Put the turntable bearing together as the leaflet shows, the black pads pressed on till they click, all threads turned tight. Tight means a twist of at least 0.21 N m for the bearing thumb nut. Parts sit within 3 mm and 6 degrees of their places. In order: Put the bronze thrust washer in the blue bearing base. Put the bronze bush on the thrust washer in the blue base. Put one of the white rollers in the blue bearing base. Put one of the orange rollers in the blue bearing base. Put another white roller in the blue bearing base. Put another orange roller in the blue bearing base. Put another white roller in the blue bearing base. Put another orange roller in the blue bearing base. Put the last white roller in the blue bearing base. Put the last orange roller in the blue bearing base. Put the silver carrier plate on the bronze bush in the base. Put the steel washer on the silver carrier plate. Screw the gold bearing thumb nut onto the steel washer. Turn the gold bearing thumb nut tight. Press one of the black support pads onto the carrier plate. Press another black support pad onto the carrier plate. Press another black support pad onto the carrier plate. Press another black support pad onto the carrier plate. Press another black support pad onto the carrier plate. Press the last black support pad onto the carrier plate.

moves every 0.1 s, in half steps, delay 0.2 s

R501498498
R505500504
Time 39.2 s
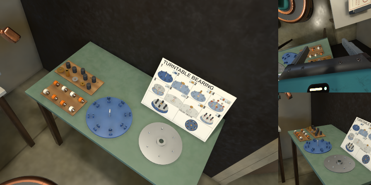C555 R364698404500600500421500561110

R513506512
R531516530500496500500
R550530550500490500488
R568544574500480500500
R582554590500470500489
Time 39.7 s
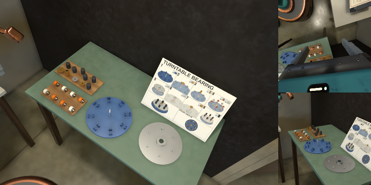C555 R368700408500600500420500560100

R592560599502464501500
R597562603502460499490
R597562603502460499500
R597562605502460499490
R597562605502460501500
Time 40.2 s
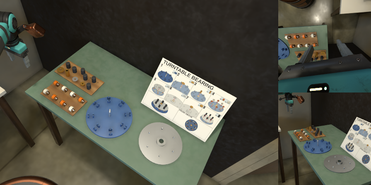C555 R387713429500600500407500538077

R597562605502460501491
R595568602501460498500
R591578597501462498500
R573588577502470499500
R550596552502480499500
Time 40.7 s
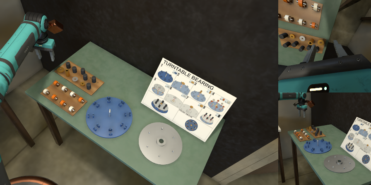C555 R409729453500600499400500507058

R524584524502490499500
R508564509
R502534501
R501514498
hold
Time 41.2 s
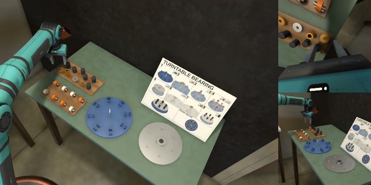C555 R418747463500600500400500495058

hold
hold
hold
hold
R499496496
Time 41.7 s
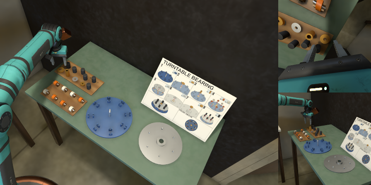C555 R418749463500600500400500495058

R499494496
hold
hold
hold
hold
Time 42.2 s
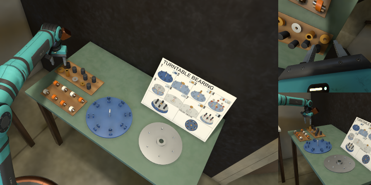C555 R418748463500600500400500495058

hold
hold
R501504498
R501514498
R501532498
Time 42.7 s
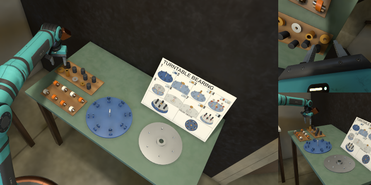C555 R418748463500600500400500495058

R499546498
R499550498
R499546498
R501536498
R501524498
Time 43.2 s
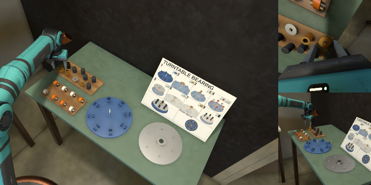C555 R417757463500600500400500495058

hold
R501502498
hold
R501496498500500500460
R501496498500500500460
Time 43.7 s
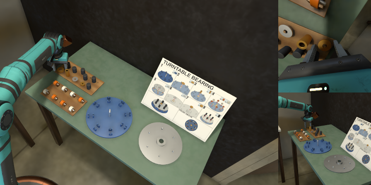C555 R417762463500600500400500495058

R501496498500500500460
R501496498500500500490
R501496496500500500490
R499496496500500500490
hold
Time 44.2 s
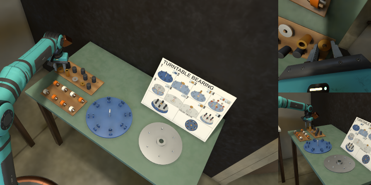C555 R417762463500600500400500495041

hold
hold
hold
hold
R501484498
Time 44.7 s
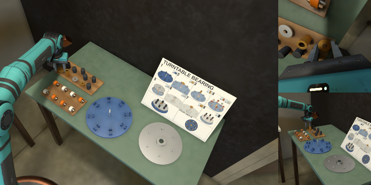C555 R417762463500600500400500495041

R501468498
R501438498
R504414495
R518398482
R537400465
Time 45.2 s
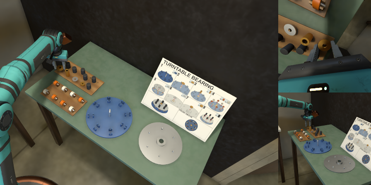C555 R417755463500600500400500495041

R562426443
R580456425500498500500
R591482416
R594492413500498500500
R594496411
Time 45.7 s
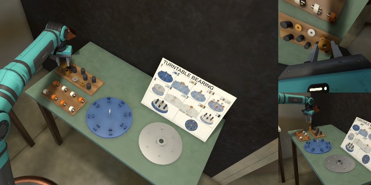C555 R429739452500600500400500494041

R594498411
R594496411
R594498413
R594498413
R594498413
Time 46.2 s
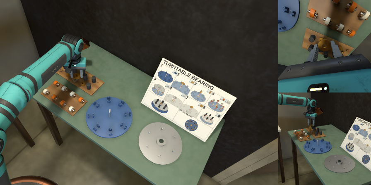C555 R450739433500600501400500494041

R594496411500498500500
R596496411
R596496411
R596498413
R594498413499498498500
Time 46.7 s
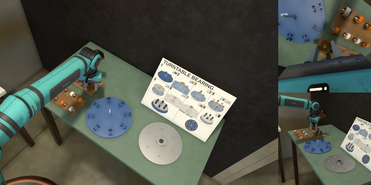C555 R470739415499600501400499493041

R592498412
R586504419
R574514430
R551524454
R526526476
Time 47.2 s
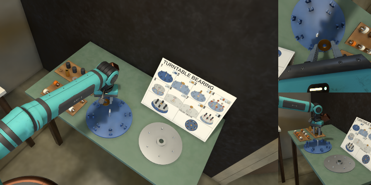C555 R492739394499600501400499492041

R506518493
R501508498
hold
hold
hold
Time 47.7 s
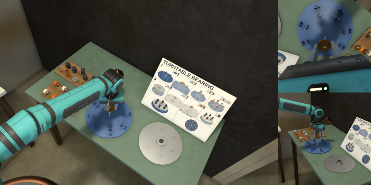C555 R497744389500600500400500492041

hold
hold
R498498499
R498498501
hold
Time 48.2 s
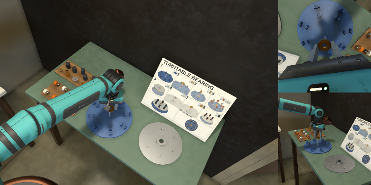C555 R498744389500600500400500492041

hold
hold
hold
hold
hold
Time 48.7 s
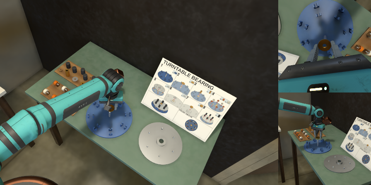C555 R497744390500600500400500492041

hold
hold
R497500497
R495506496
R495510496
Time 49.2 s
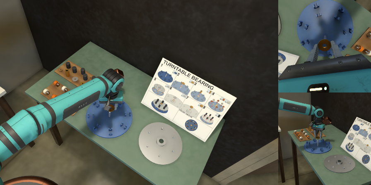C555 R497744390500600500400500492041

R497514497
R499518498
R499526498
R498536499
R498546499
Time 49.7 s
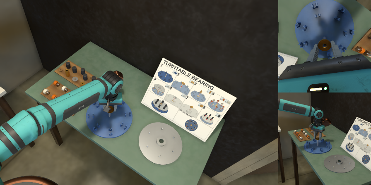C555 R497748389500600500400500492041

R498550499
R499550498
R499542498
R499532498
R499522498
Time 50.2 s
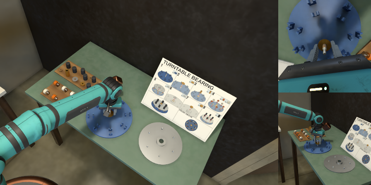C555 R497759389500600500400500492041

R499516498
hold
hold
R499498498
hold
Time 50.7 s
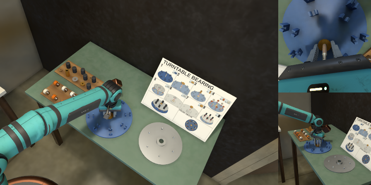C555 R497763389500600500400500492041

hold
R499498498500500500516
hold
hold
hold
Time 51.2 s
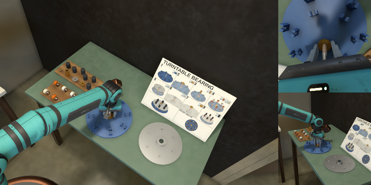C555 R497763389500600500400500492051

hold
hold
R498486499
R498470499
R498440499
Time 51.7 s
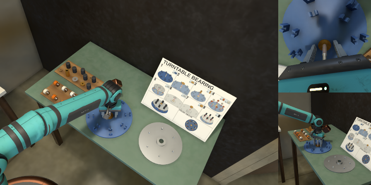C555 R497763389500600500400500492057

R498414501
R483392514500502500500
R463386533500502500496
R434414562500504500500
R411452585500504500494
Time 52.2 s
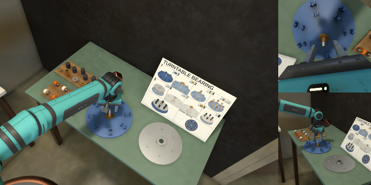C555 R495747391500600501400500493057

R396484599499504502500
R392496602499504502500
R391498604
R391498604500504500495
R391498604500504500500
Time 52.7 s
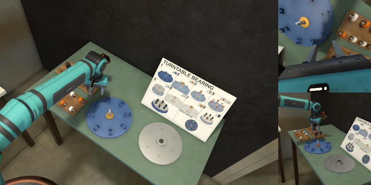C555 R475738411500600500400500496050

R389500603502504501497
R391498604502504501500
R391500604501504502500
R391498604501504502500
R395504599501504502500
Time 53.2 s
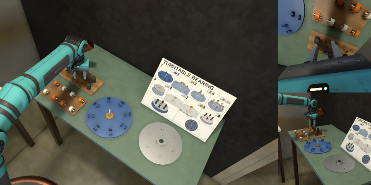C555 R451738435501600500400501499042

R411518585
R432536564
R460544536
R481538515
R495520503
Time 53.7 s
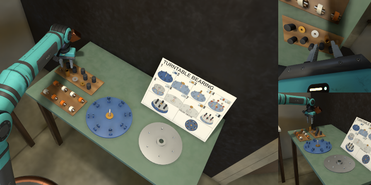C555 R430743454500600499400500501042

hold
hold
hold
hold
hold
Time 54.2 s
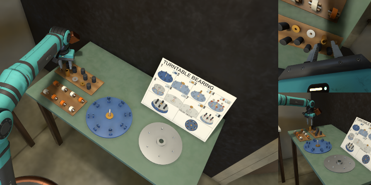C555 R429747456500600500400500501042

R501498496
hold
hold
R501496498
hold
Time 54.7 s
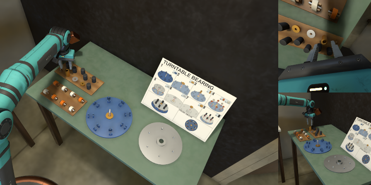C555 R429747455499600500400499501042

hold
hold
hold
hold
R501502496
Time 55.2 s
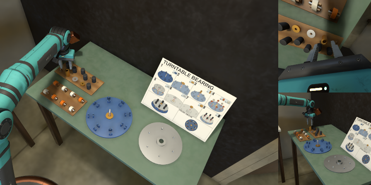C555 R429747455499600500400499501042

R501510496
R501526496
R501538496
R501542496
R499538496
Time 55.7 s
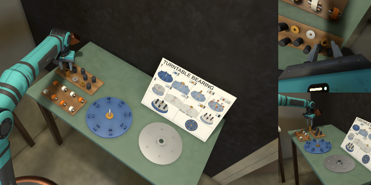C555 R429750455499600500400499501042

R499528498
R499518498
R501508498
hold
hold
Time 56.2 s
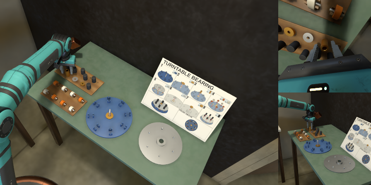C555 R429757455499600500400499501042

R501498498500502500460
R501498498500502500460
R501498498500500500472
hold
hold
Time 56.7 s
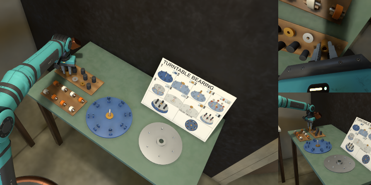C555 R429758455500600500400500502023

hold
R501486498
R501470498
R501440498
R502414494
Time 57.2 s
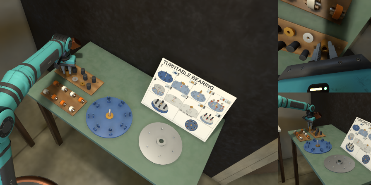C555 R429757455499600500400500501023

R513390483
R531384465
R561408439
R586446417
R602478400
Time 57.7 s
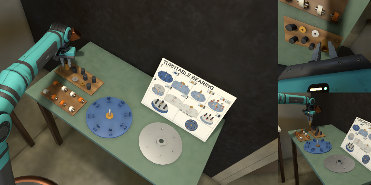C555 R433737452499600500400499501023

R605490395
R606494393
R605496395
R607498396
R607498396
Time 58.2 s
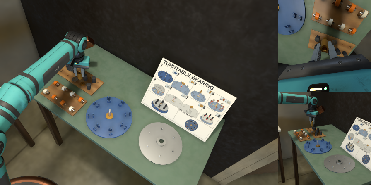C555 R455732430499600500400499501023

R608498394
R608498394
R607498396
R602498398
R591506410
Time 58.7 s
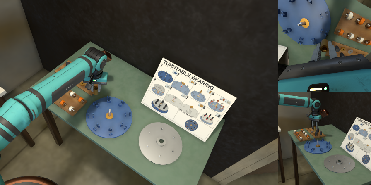C555 R479732406499600500400499501023

R574514425
R547524453499500498500
R524526476
R507518491
hold
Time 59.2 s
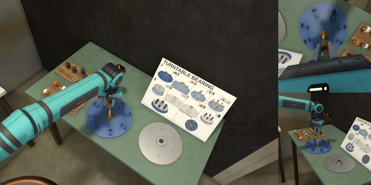C555 R496736389499600500400499501023

hold
hold
hold
hold
hold
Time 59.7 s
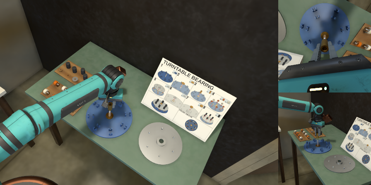C555 R497738389500600500400500501023

R498498501
hold
hold
hold
hold
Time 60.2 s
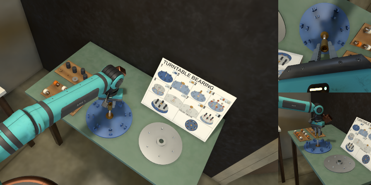C555 R497738389500600500400500501023

hold
hold
hold
hold
R499500498
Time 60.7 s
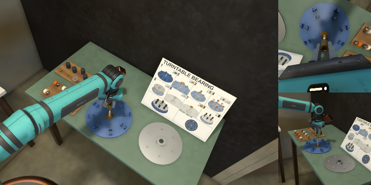C555 R497738389500600500400500501023

R499504498
R499512498
R501518498
R500526500
R500536500
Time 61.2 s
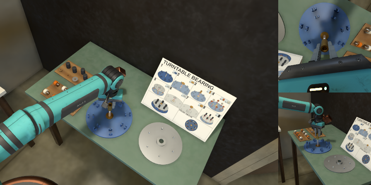C555 R497739389500600500400500501023

R498546499
R499554498
R499552498
R499546498
R498532499
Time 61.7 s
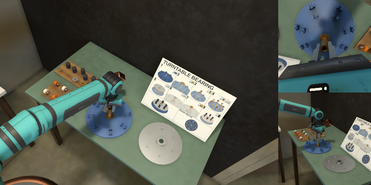C555 R497750389500600500400500501023

R498520499
R498510499
hold
hold
hold
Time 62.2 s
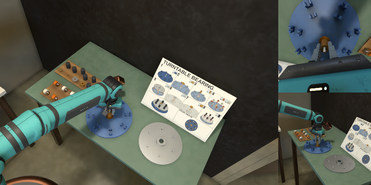C555 R497756389500600500400500501023

R499496498500500500516
hold
hold
hold
hold
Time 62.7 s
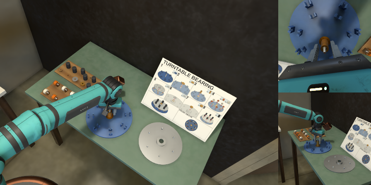C555 R497756389500600500400500501039

hold
R500488500
R498472499
R496446499501498498500
R485426500500492500500
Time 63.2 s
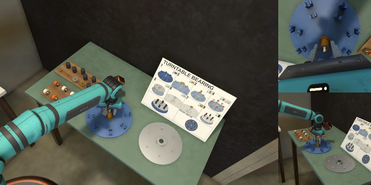C555 R497755389500600500400500501039

R455418504502474501500
R419426508500452500503
R385450510500434500500
R368474512500426500500
R361494512500422500500
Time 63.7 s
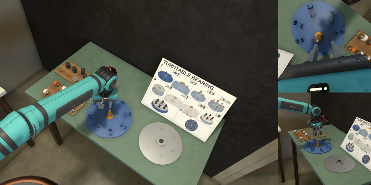C555 R487740390500600500402500481042

R361500514500422500500
R361508512499422502500
R369520512499428502500
R400544509499446502500
R434560506501468502500
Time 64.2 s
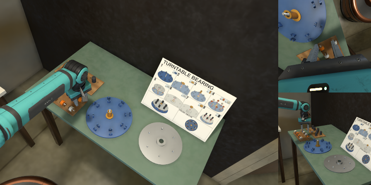C555 R457739394501600500430501429042

R468560503
R487544501
R497522497
R499506498500500500500
hold
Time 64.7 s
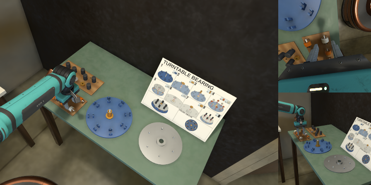C555 R445751395500600500445500416042

hold
hold
hold
hold
hold
